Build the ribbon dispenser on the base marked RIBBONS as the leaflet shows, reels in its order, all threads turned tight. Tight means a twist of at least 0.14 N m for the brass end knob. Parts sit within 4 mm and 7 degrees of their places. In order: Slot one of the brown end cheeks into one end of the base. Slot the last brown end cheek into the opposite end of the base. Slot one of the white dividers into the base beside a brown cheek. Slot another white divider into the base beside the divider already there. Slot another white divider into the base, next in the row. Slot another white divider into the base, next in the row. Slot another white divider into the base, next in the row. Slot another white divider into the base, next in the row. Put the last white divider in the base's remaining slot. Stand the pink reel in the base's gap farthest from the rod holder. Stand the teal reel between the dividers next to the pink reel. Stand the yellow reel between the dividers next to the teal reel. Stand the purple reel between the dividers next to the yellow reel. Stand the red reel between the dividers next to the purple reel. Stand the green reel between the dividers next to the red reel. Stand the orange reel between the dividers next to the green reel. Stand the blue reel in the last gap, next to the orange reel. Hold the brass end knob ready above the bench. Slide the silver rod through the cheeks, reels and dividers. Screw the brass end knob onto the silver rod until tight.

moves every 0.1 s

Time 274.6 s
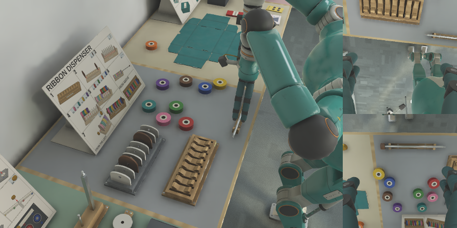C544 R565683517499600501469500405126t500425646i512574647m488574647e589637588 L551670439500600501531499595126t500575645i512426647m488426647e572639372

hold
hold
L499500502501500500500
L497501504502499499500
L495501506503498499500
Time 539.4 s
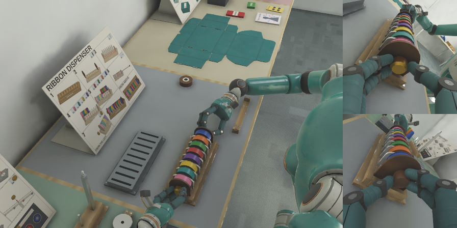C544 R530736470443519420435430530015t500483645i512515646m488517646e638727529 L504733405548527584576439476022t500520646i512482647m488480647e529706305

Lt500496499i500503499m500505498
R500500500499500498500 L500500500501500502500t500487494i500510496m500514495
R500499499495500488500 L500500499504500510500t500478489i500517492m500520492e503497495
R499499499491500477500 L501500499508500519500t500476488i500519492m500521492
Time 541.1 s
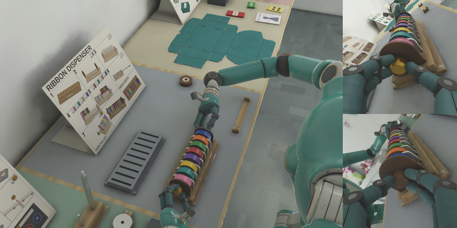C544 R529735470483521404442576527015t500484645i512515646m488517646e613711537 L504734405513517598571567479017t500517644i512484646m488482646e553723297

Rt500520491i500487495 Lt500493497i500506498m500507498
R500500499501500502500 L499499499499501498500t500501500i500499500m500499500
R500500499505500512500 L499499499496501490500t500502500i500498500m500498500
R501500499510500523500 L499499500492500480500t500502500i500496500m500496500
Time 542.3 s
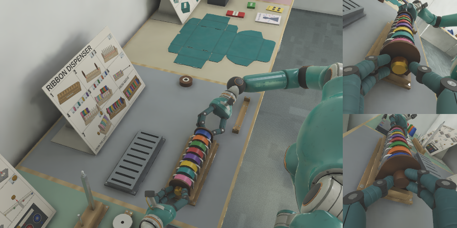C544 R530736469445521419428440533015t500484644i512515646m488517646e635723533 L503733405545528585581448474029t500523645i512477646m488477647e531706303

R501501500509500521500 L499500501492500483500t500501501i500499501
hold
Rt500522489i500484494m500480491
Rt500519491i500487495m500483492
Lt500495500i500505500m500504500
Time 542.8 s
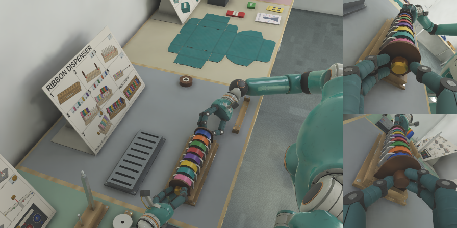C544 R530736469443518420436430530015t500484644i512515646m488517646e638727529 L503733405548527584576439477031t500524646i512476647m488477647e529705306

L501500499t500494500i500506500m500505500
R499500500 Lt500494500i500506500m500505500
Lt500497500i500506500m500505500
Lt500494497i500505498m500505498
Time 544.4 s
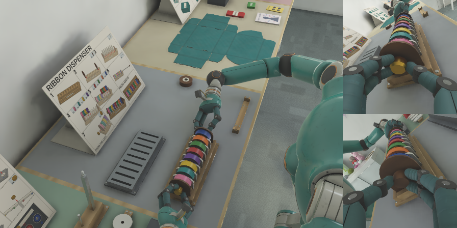C544 R529735470480523405433567530015t500483645i512515646m488517646e616711538 L504734405515520597578558476017t500517645i512483646m488482646e549719296

R499500500492500479500m500483493 L500501499507500518500
R499500500t500521490m500482492
R499500500500500499500t500520491i500487496m500483493
L499499499
Rt500523489i500485495m500480492 Lt500478489i500517493m500518493
Rt500525487i500482493m500478490 Lt500492497i500506498m500506498
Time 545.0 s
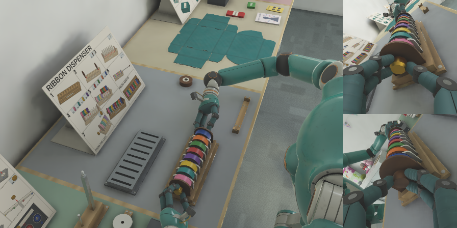C544 R529735470483521404442576527015t500484645i512515646m488517646e613710537 L504734405513517598571567479017t500517645i512483646m488482646e552723297

R500500499501500502500t500523489i500485494m500480491 L499500499499501498500t500501500i500499500m500499500
R500500499505500512500t500522490i500486495m500481492 L499500499496500490500t500502500i500498500m500498500
R501500499510500523500t500523489i500485494 L499499499492500480500t500502500i500497500m500497500
R502500498515500535500t500525487i500482493m500478490 L499498500488500470500t500502500i500497500m500497500e476472497
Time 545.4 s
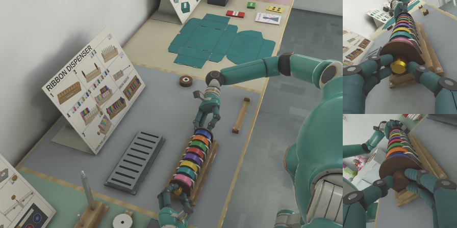C544 R529735470478525406429563533015t500484645i512515646m488516646e615710538 L504734404516521597580555475023t500520645i512481646m488479646e549719296

R502500498518500543500t500520490i500486495m500482492 L499498501485500463500i500497500
R502500498519500546500t500521490 L499499501484500461500m500499500
R502501498519499547500t500524488i500483494m500479491e527512496 L498500500484500461500
R502501499519499547500t500526486i500481492m500477489 L498499500484500460500t500501500i500499500
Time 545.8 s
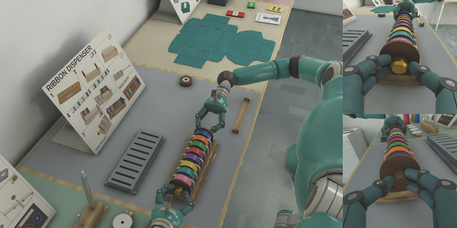C544 R530735469460529413409496541015t500484644i512515646m488517646e626714538 L504734405530529591595497469027t500522645i512478646m488477646e538708298

R502502499519500546500t500528485i500480492m500476489 L498499501484500461500
R502502499517500542500 L498500501485500465500t500501500
R501501500515500535500 L498500501488500471500t500502500i500499500m500499500e484494513
R500501500509500521500 L499500500493500482500
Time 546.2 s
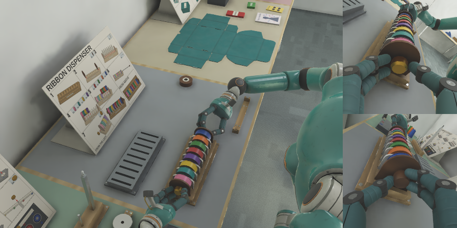C544 R530736469446521419428440533015t500484644i512515646m488517646e637725531 L504733405545528585582448474028t500523645i512478646m488477646e530705304

Rt500525487i500482493m500478490 L500500500
Rt500520491i500486495m500482492
Rt500519491i500487495
Lt500496500i500504500m500504500
Rm500483493 Lt500495500
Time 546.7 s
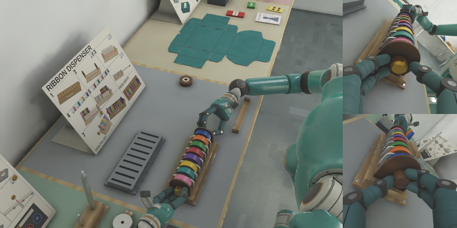C544 R530736469443518420435430530015t500484644i512515646m488517646e637727529 L504733405548527584576439476029t500524645i512477646m488477646e529704305

Lt500495500i500504500m500504500
Lt500495500i500504500m500505500
Lt500501500i500504500
L500500500500500501500t500499500i500502500m500501500
R500500500499501498500 L500500500501500502500t500487495i500508497m500508497
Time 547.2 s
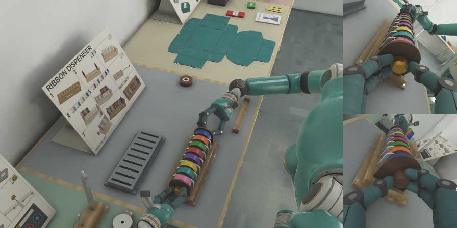C544 R530736469443518420435430530015t500484644i512515646m488517646e637727529 L503733405547527584576440476022t500521646i512482647m488481647e529704305

R500499500495501488500 L501500500504500510500t500475489i500515494m500516494
R500499500491500477500e488478516 L501500500508500519500t500468483i500522490m500524490
R498498500486500465500 L501501499511500529500t500471484
R498499500483500457500 L502501499514500536500i500523490m500524490
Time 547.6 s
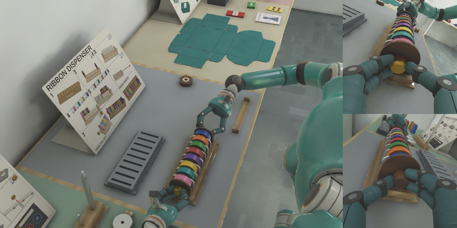C544 R530735469452526416414466539015t500484644i512515646m488517646e633719535 L504734405537530588591472471017t500517645i512483646m488482646e533705302

R498499500481500454500 L502501498516501539500t500472485
R498499501481500453500 L502501498517501539500t500473486m500523490e523516488
R498500501481500453500 L502501499516501539500
R498500501481500454500e473489501 L502501499516500539500
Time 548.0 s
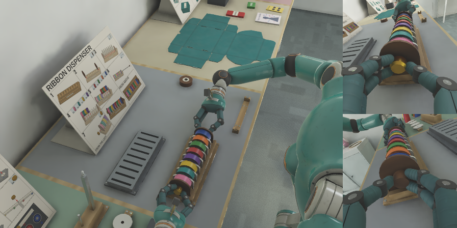C544 R529735470472528408416540538015t500484644i512515646m488517646e621712538 L504734405521526594589534471017t500517645i512483646m488482646e543711296

R498501501483500457500t500521490i500485495m500481492 L501501499515501536500
R498501501486500464500t500520491i500486495m500482492 L501501499512501530500
R499501501492500479500i500487495 L500501499507500517500
R500500500497500493500t500522489i500484494m500480491
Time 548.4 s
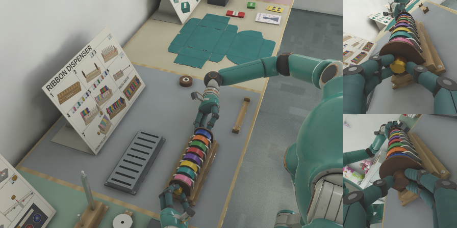C544 R529735470483522404442576528015t500484645i512515646m488517646e613710537 L504734405512517598572567479017t500517645i512483646m488483646e552722297

Rt500525487i500482493m500478490 L500500499500501501500
Ri500483493m500479490 L500500499
Rt500519491i500487495m500483492 Lt500479490i500517493m500517493
Lt500493497i500506498m500506498
R500500500501499502500 L500499499499501498500t500501500i500499500m500499500
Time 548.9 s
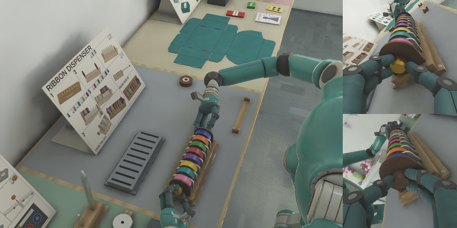C544 R529735470482521404442576528015t500484645i512515646m488517646e613710537 L504734405513517598571567479018t500518645i512483646m488482646e552722297

R500500500505499512500m500483493 L499499499496500489500t500502500i500498500m500498500
R501500499510500524500 L499499500492500480500t500502500i500497500m500497500
R502500498515500535500 L499499500488500470500t500502500i500496500m500497500e476473497
R502500498518500542500t500521490i500486495m500482492e523502503 L499499501485500464500m500497500
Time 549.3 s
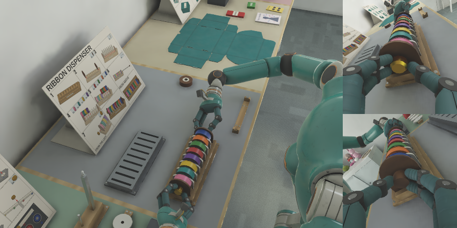C544 R529735470475527407421549536015t500484645i512515646m488517646e618711538 L504734404519523595586543473024t500521645i512480646m488479646e546715296

R502501498519500546500 L498498501484500461500m500499500
R502501499519500547500t500524488i500483494m500479491 L498499500484500460500t500502500m500499500
R502501499519500547500t500527486i500481492m500477489e528519492 L498500500484500460500i500499500
R501501499519500546500t500528485i500480492m500476489 L498499501484500462500t500502500i500499500m500499500
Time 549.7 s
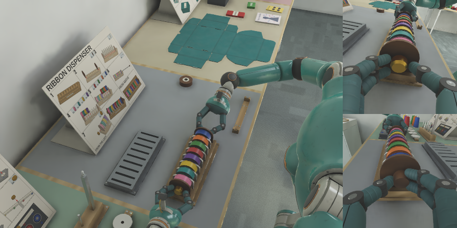C544 R530735469455528415411477540015t500484644i512515646m488517646e630716537 L504734405535530589593481470028t500523645i512478646m488478646e535706300

R501502499517500542500 L498499501485500465500
R501502499514500535500 L499500501488500470500i500499500
R500501500509500521500 L499501501493500482500
R500500500
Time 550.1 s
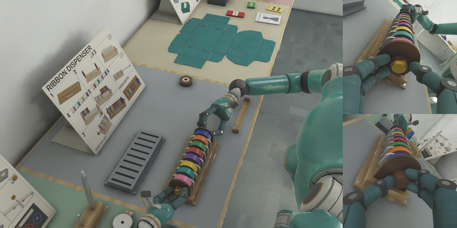C544 R530736469443518420435430530015t500484644i512515646m488517646e637727529 L503734405547527584576440476030t500524645i512477646m488477646e529705305

Rt500525487i500481493m500478490e500497503 L500500500
Rt500519491i500486495m500482492 Le499496499
hold
hold
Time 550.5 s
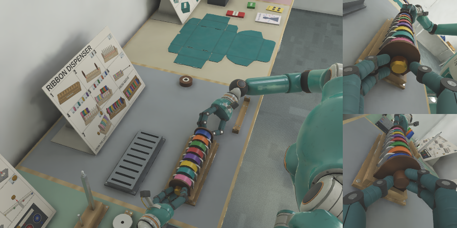C544 R530736469443518420436429530015t500484644i512515646m488517646e637726530 L503733405548527584576439476030t500524645i512477646m488477646e529704305

Rm500483493
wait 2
Lt500495500i500505500m500504500
hold
Lt500495500m500504500
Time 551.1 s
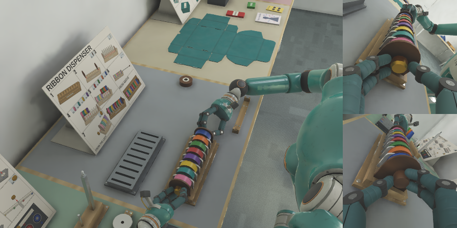C544 R530736469443518420436430530015t500484644i512515646m488517646e638726530 L503734405548527584576439476026t500522645i512478646m488478646e529704305

Lt500495500i500505500m500504500
L500500500500500501500t500501500i500505500m500505500
R500500500499500498500 L500500500501500502500t500494498i500504499m500504499
R500499500495500488500 L500500500504500510500t500482492i500512495m500512495
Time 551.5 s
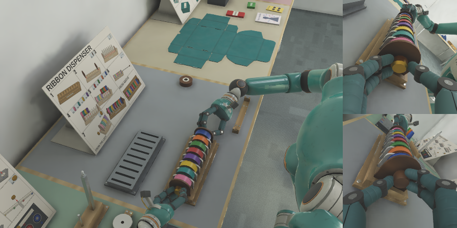C544 R530736469444519420433432531015t500484644i512515646m488517646e637726530 L503734405547527584578442476020t500520646i512483647m488482647e529704305

R499499500491500477500 L501499500508500519500t500471485i500519491m500519491
R498499500486500465500 L502499499512500529500t500471485i500521491m500520491
R498499501483500457500 L502500499515500536500t500471485i500522490m500521491
R499499501482500453500e473474514 L502500499516501539500i500523490e521510485
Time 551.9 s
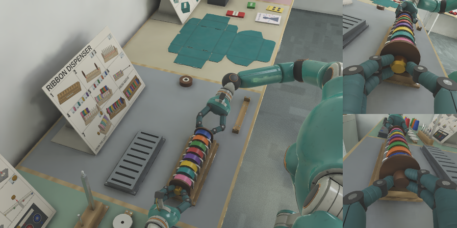C544 R530735469457528414410484540015t500484644i512515646m488517646e630717536 L504734405533530590594487470017t500517645i512483646m488483645e535706300

R498499501481500453500 L502501499516501539500t500471484m500521491
R498500501481500453500 L502501499516501539500
R498500501481500454500t500521490i500485495m500481492e473490501 L502501499516501539500
R498501501483500457500 L501501499515501536500
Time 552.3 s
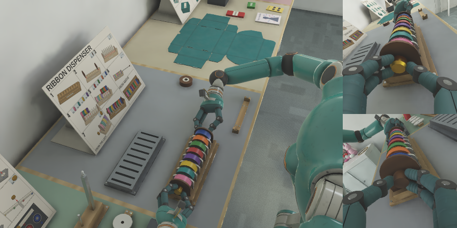C544 R529735470477526406424556534015t500484644i512515646m488517646e618711538 L504734405517523596584548474017t500517645i512483646m488484645e546715296

R498501502486500464500t500520491i500486495m500482492 L501501499512501530500
R499501501492500479500t500519491i500487495m500483493 L500501499507500517500e512513502
Rt500522489i500484494m500480491 L500500499503500506500
R500500500500500499500t500525487i500482493m500478490 L500500499
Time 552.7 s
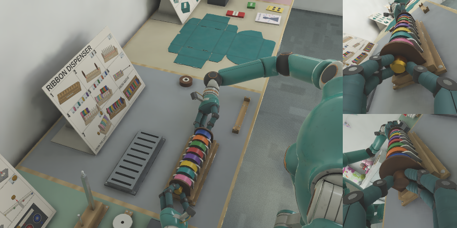C544 R529735470483521404442576528015t500484645i512515646m488517646e613710538 L504734405512517598571567480017t500517645i512483646m488484645e552722297

Rt500528485i500480492m500476489
hold
Rt500523489i500484494m500480491 Lt500478489i500518492m500516494
Rt500519491i500487495m500483493 L500500499499501499500t500492497i500506498m500505498
R500500500501500502500 L500500499498501498500t500501500i500499500m500499500
R501500500505500512500 L499499499495501490500t500502500i500498500m500498500
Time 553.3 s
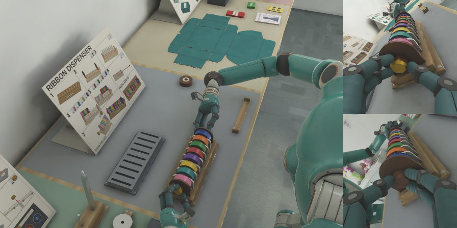C544 R529735470482522404439574529015t500484645i512515646m488516646e613710538 L504734405513518597573565478020t500520645i512482646m488482645e552721297

R501500499510500524500 L499499500492500480500t500502500i500497500m500497500
R502500499515500535500 L499499500488500470500t500502500i500496500m500497500
R502500499518500542500t500521490i500486495m500482492e523503503 L499499501485500463500i500497500
R502501499519500546500 L498498501484500461500m500499500
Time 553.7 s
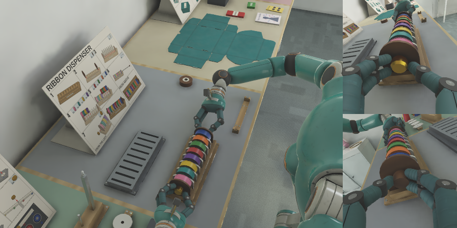C544 R529735470470529409414533539015t500484645i512515646m488517646e621711539 L504734405522526594591528470026t500522645i512479646m488479645e543712296

R502501499519500547500t500524488i500483493m500480491 L498499500484500461500t500501500i500499500e474477509
R502501499519500547500t500527486i500481492m500477489 L498499500484500461500i500499500
R502502499519500546500t500528485i500480492m500476489e526522488 L498499501484500461500t500501500i500499500m500499501
R502502499517500542500 L498500501486500464500t500502500i500499500m500498501
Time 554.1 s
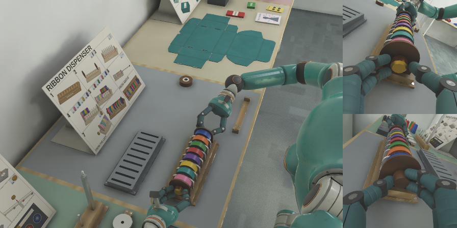C544 R530736469448524418420452536015t500484644i512515646m488516646e633719535 L504733405542529586587459472028t500523645i512478646m488479646e533705301

R501501500515500535500i500480491 L498500501488500471500
R500501500509500521500 L499500501493500483500i500499500
Rt500525487i500482493m500478490 L500500500497500494500m500499500
Rt500522489i500484494m500480491
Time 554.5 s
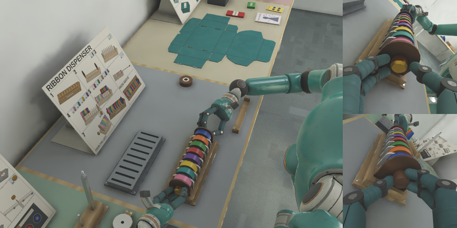C544 R530736469443518420436429530015t500484644i512515646m488516646e638726530 L503733405548527584576439477030t500524645i512477646m488477646e529704305

Rt500519491i500487495m500483492 L500500500
Rm500483493 Lt500496500i500504500m500504500
L500500501t500495500i500505500
L500500502m500504500
Lt500495500i500505500m500504500
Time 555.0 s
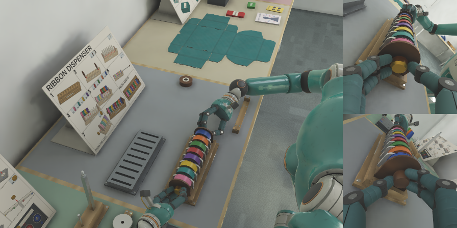C544 R530736469443518420436430530015t500484644i512515646m488517646e638726530 L503733405548527584576439477023t500520645i512481646m488480646e529704305

Lt500501500i500505500m500499500
R500500500500500499500 Lt500495498i500503499m500504499
R500500500499500497500 L501500500501500502500t500483492i500512495m500513495
R499499500496500488500 L501500500504500510500t500477490i500515494m500517494
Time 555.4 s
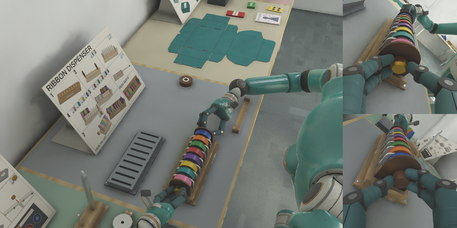C544 R530736469444519420433433531015t500484644i512516646m488517646e637726530 L504733405547528584578442476019t500518645i512483646m488482646e529704305

R499499500491500477500 L501500499508500519500i500515494
R499499500486500466500 L502500499512500529500i500515494
R498498501482500457500e476472517 L502501499515500536500m500516494
R498499501481500453500 L502501499516501539500
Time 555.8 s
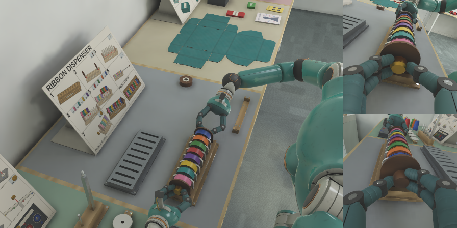C544 R530735470457528414410485540015t500484645i512515646m488517646e630716537 L504734405533530590594487470018t500517644i512483646m488482646e535706300

R498499501481500453500 L502501499516501539500t500479490i500517493m500517493
R498500501481500453500 L502501499516501539500t500476488i500519492m500520492
R498500501482500454500 L502502499516500539500t500479490i500517493m500517493
R498501501483500458500t500521490i500485495m500481492e476493499 L501502499515500536500m500517494
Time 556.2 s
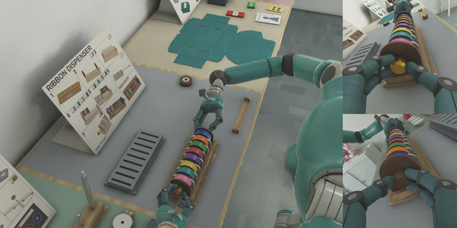C544 R529735470474527407420548536015t500484645i512515646m488517646e618711538 L504734405519524595587541473017t500517644i512484646m488482646e546716296

R498501501486500465500t500520491i500486495m500482492 L501501499512501530500
R499501501492500479500t500521490i500485495 L500501499507501518500t500480491i500515494m500516494
R500501501497500492500t500524488i500483493m500479491 Lt500477489i500517493m500518493
Rt500521490i500486495m500482492 Lt500479491i500516494m500517494
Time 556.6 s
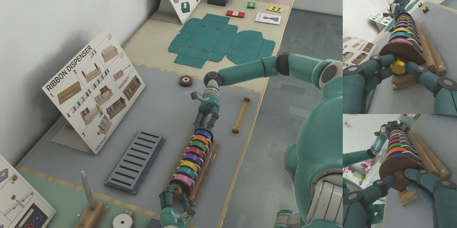C544 R529735470483521404442577527015t500484645i512515646m488516646e613710538 L504734405513517598571567479017t500518644i512484646m488482646e553724298

Rt500524488i500483493m500479491 Lt500476488i500518492m500519492
Rt500528485i500480492m500476489 Lt500480491i500515494m500516494
Lt500493497i500505498m500505498
R501500500501500503500 L500500499499500497500t500501500i500499500m500499500
R501500500506500513500m500477489 L499499500496501489500t500502500i500498500m500498500e489488497
R502500500511500525500 L499499500492502479500t500503500i500497500m500497500
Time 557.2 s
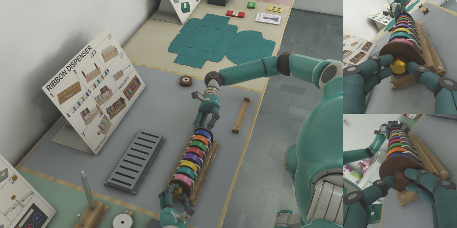C544 R529735470481523405436571530015t500484645i512515646m488516646e614710538 L504734405514518597575562477022t500520645i512482646m488480646e551722297

R502500499515500537500t500525487i500482493m500479490 L499499500489502468500
R502500499519500545500t500520491i500486495m500483493 L499499501487501460500i500498500m500498500
R502501499521500549500t500523489i500484494m500480492e528507500 L498499501486501458500t500501500i500498500m500499500e474478507
R502501499521500549500t500526486i500481492m500478489 L498499501486501458500t500501500i500498500
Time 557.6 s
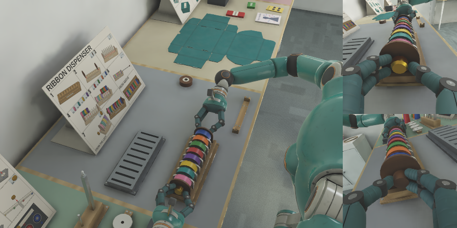C544 R530735470466529411411520540015t500484645i512515646m488516646e624712539 L504734405526524593594517469026t500522645i512479646m488478646e541713299

R502501499520500549500t500527485i500480492m500477489 L498500501486500457500t500501500
R502502499520500549500 L498500501486499458500t500501500m500499500e485499513
R501502500518500544500 L499500501487499462500t500501500i500499500
R501501500515500537500i500480491e518527479 L499500501490499468500t500501500e495509512
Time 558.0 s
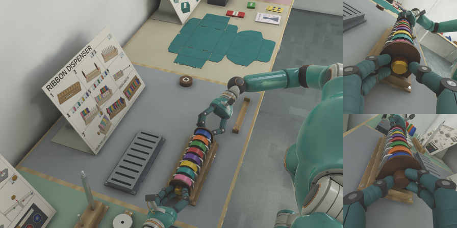C544 R530736470445521419428439533015t500484644i512515646m488517646e636724532 L504734405542520588581447473028t500523645i512478646m488478646e534711304

R500501500510500522500 L499500500494500481500m500499501
R500500500504500508500t500525487i500481492 Lt500501501
R500500500t500522489i500484494m500480491
Rt500519491i500487495m500483492
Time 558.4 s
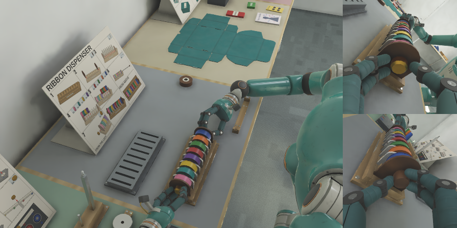C544 R530736470441516421442423527015t500484644i512515646m488516646e639728528 L504734405546517587571433476030t500524646i512477646m488477646e533712306

hold
Lm500499500
L501501501
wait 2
Lt500495500i500503501m500502501
L501500502t500488500i500511501m500510501
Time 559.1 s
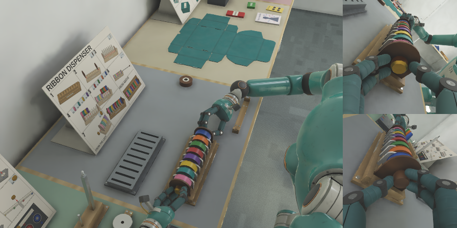C544 R530736470441516421442423527015t500484644i512515646m488517646e639728528 L504734405545517587571434476026t500522646i512478647m488479646e533712306

Lt500496499i500502500m500501500
Lt500492497i500506498m500505498
R500500499500500499500t500521490i500485495m500481492 Lt500481491i500512494m500514494
R500500499499500497500t500519491i500486495m500483492 Lt500471484i500521490m500522490
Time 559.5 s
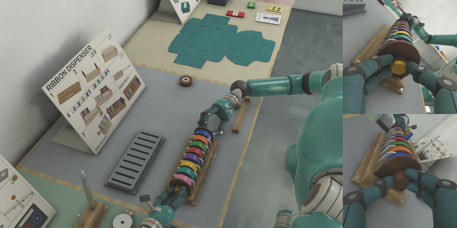C544 R530736470441517421441424527015t500484644i512515646m488517646e639727529 L504734406546517587571433476018t500518645i512482646m488482646e533713306

R499499500495500488500 Lt500471484i500521491m500523490
R499499500490500476500 Li500522491m500524490
R499498500485500463500 Lt500472485
R498498501482500455500
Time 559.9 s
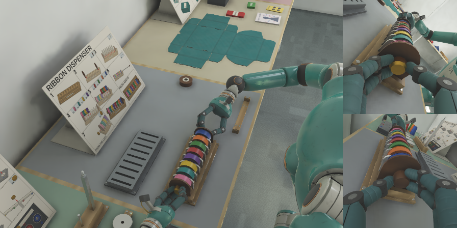C544 R530735469451525417416460538015t500484644i512515646m488517646e634720534 L504734406545517587571433476017t500517644i512483646m488482646e533713306

R498499501480500451500e471471516 L500501500500500501500
R498499501480500450500
R498499501480500450500
R497500502480500451500
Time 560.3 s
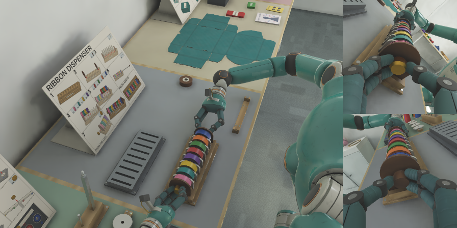C544 R530735470471528408415538538015t500484644i512515646m488517645e621711539 L504734406545517587571434476017t500517644i512483646m488482646e533713306

R498501501482500455500t500522489i500484494m500480491 L500501500500500501500
R498501501485500462500t500525487i500482493m500478490
R499501501491500477500t500528485i500480492m500476489
Ri500483493m500475489 L500501499
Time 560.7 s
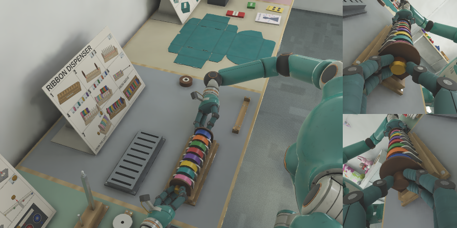C544 R529735470483521404441576527015t500484644i512513645m488517645e613710537 L504734406545517588571434476017t500516644i512483646m488482646e533713306

R501501500
hold
L500501499501500502500
L500501499503500507500t500473486m500525489
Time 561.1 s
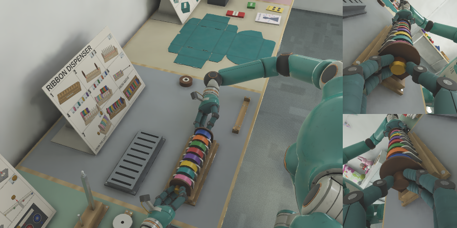C544 R529735470482521404441576528015t500484644i512513645m488518646e613710537 L504733406545517588572435476017t500516644i512483646m488482646e533713306

L500501499504500512500
L501501499506500516500
L501501499507500517500
L500501499504500511500
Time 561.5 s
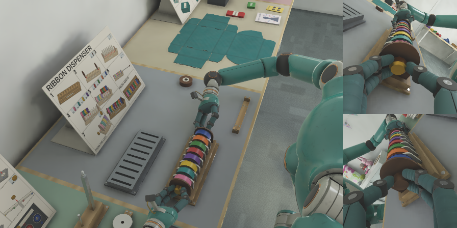C544 R529735470482521404441576528014t500484644i512511645m488518646e613710537 L504734406541519589584454471017t500517644i512483646m488482646e536714304

Ri500486494m500474488
L499501499500500502500
hold
Lt500479490i500516494m500519492
Lt500493498i500506499m500507498
